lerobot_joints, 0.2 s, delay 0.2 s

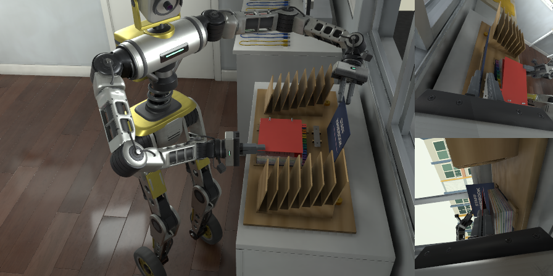R joints 59 24 -112 105 -57 -52 23, 426 82 946, 70 71 -1, 6 -7 -100, 0. L joints 71 69 -72 68 -47 69 -56, 529 378 1043, 35 -70 -62, -75 -61 26, 17. Torso joints 468. Base. Camera 1175 -778 1894, -60 51 -62, 67 74 -5
{"right_j1.pos": 58.7, "right_j2.pos": 24.4, "right_j3.pos": -111.9, "right_j4.pos": 104.7, "right_j5.pos": -57.5, "right_j6.pos": -52.2, "right_j7.pos": 23.1, "right_grip.pos": 0, "left_j1.pos": 71.2, "left_j2.pos": 69.1, "left_j3.pos": -72.2, "left_j4.pos": 68.0, "left_j5.pos": -46.7, "left_j6.pos": 69.3, "left_j7.pos": -56.5, "left_grip.pos": 15, "t1.pos": 467.7, "forward.pos": 0.0, "left.pos": 0.0, "turn_left.pos": 0.0}

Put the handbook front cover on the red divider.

{"right_j1.pos": 58.7, "right_j2.pos": 24.4, "right_j3.pos": -112.0, "right_j4.pos": 104.7, "right_j5.pos": -57.4, "right_j6.pos": -52.2, "right_j7.pos": 22.9, "right_grip.pos": 0, "left_j1.pos": 68.9, "left_j2.pos": 69.4, "left_j3.pos": -72.4, "left_j4.pos": 68.9, "left_j5.pos": -45.9, "left_j6.pos": 67.4, "left_j7.pos": -57.9, "left_grip.pos": 15, "t1.pos": 467.8, "forward.pos": 0.0, "left.pos": 0.0, "turn_left.pos": 0.0}
